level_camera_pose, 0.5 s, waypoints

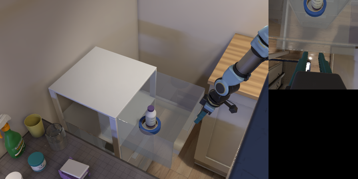R 250 937 771, -27 95 15, 51 1 86, 25. Camera 1796, -2 70 71, 100 3 0
R562734443473595515551501586025

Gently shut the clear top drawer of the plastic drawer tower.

R544734454470594517551501586025
